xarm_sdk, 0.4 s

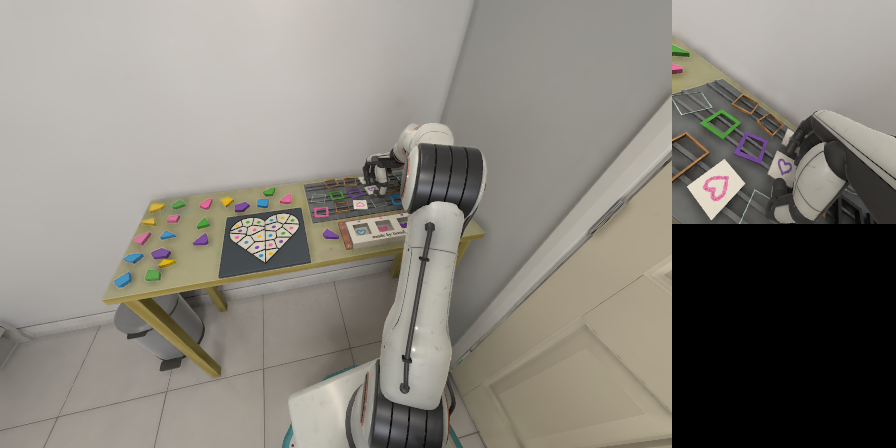R 719 -280 16, 0 10 -100, 100 -2 0, 28, tips 24 32 155, 24 101 156, 9 62 105, -14 57 94, -30 55 84. Base. Camera 19 127 603, 67 -25 -70, -34 -94 0
arm.set_servo_cartesian([718.8, -280.5, 16.2, 179.9, -5.5, 89.1])
arm.set_gripper_position(178)
arm.move_thumb(23.7, 31.5, 154.9)
arm.move_index(23.8, 100.8, 156.4)
arm.move_middle(9.0, 61.7, 105.4)
arm.move_ring(-13.7, 56.6, 93.8)
arm.move_little(-30.2, 55.5, 84.1)
base.move(0.0, 0.0, 0.0)

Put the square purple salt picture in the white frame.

arm.set_servo_cartesian([719.0, -280.8, 14.9, 179.8, -5.4, 89.1])
arm.set_gripper_position(160)
arm.move_thumb(23.7, 35.6, 154.9)
arm.move_index(23.8, 98.4, 156.4)
arm.move_middle(9.0, 61.8, 105.5)
arm.move_ring(-13.8, 56.6, 93.3)
arm.move_little(-30.5, 55.8, 83.8)
